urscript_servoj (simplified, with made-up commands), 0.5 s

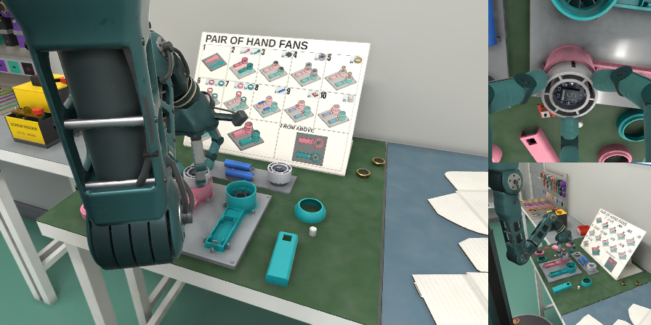R joints -55 -5 127 -31 -94 -139, 294 204 69, 1 0 -100, -100 -6 -1, 46, tips 0 -31 152, 27 16 151, -27 16 152. Torso joints 678. Base. Camera -22 -266 422, 59 62 -51, 72 -69 0
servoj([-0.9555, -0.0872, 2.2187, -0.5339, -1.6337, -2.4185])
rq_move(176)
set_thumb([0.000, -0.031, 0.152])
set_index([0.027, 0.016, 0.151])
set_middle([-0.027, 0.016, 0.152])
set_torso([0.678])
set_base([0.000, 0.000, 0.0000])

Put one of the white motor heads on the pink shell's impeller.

servoj([-0.9536, -0.1007, 2.1701, -0.5316, -1.5799, -2.3890])
rq_move(202)
set_thumb([0.000, -0.013, 0.145])
set_index([0.004, 0.003, 0.141])
set_middle([-0.004, 0.003, 0.141])
set_base([0.000, 0.000, -0.0002])
